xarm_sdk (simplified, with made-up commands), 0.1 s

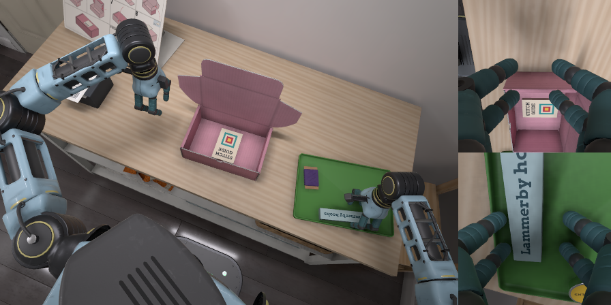R 442 -409 25, -11 -4 -99, 95 28 -12, 53, tips 18 -35 131, 19 35 131, -19 35 131, -19 -34 131. L 468 249 189, 0 0 -100, 100 7 0, 31, tips 18 24 131, 19 -24 131, -19 -24 131, -19 24 131. Base. Camera 137 -57 862, 37 9 -92, 37 -93 6
right.set_servo_cartesian([442.1, -408.6, 25.1, -173.3, 0.1, 106.5])
right.set_gripper_position(405)
right.move_thumb(18.4, -34.8, 130.8)
right.move_index(18.6, 34.7, 130.9)
right.move_middle(-18.6, 34.8, 130.8)
right.move_ring(-18.6, -34.4, 130.8)
left.set_servo_cartesian([468.0, 249.3, 188.6, -179.8, 0.3, 94.0])
left.set_gripper_position(239)
left.move_thumb(18.4, 23.9, 130.9)
left.move_index(18.6, -23.7, 131.2)
left.move_middle(-18.6, -24.0, 130.8)
left.move_ring(-18.6, 23.7, 131.1)
base.move(0.0, 0.0, 0.0)

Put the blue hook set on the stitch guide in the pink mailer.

right.set_servo_cartesian([441.6, -409.3, 20.0, -173.4, 0.2, 106.5])
right.set_gripper_position(406)
right.move_thumb(18.9, -34.4, 131.2)
right.move_index(18.6, 35.1, 131.0)
right.move_middle(-18.6, 34.3, 131.1)
right.move_ring(-18.6, -34.8, 130.8)
left.set_servo_cartesian([468.1, 249.4, 188.7, -179.8, 0.3, 94.0])
left.move_thumb(18.4, 23.9, 130.8)
left.move_index(18.6, -23.8, 131.2)
left.move_middle(-18.6, -24.1, 130.7)
left.move_ring(-18.6, 23.8, 131.0)
base.move(0.0, -0.1, 0.0)
